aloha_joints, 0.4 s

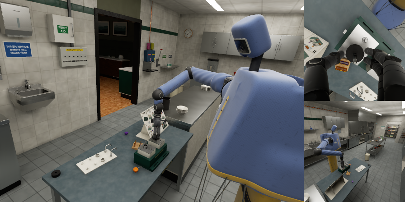R joints 92 60 -116 123 -69 -13 38, 565 -355 172, 0 0 -100, -39 92 0, 57, tips 0 -41 177, 15 39 178, -15 39 178. Torso joints 910. Base. Camera 250 842 921, 28 -90 -34, -94 -32 8
[1.606, 1.045, -2.022, 2.154, -1.205, -0.219, 0.665, 0.37, 0.000, -0.041, 0.177, 0.015, 0.039, 0.178, -0.015, 0.039, 0.178, 0.910, 0.000, 0.000, 0.000]

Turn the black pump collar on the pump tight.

[1.623, 1.035, -2.050, 2.149, -1.190, -0.211, -0.138, 0.38, 0.000, -0.041, 0.177, 0.015, 0.039, 0.178, -0.015, 0.039, 0.178, 0.911, 0.000, 0.000, 0.000]
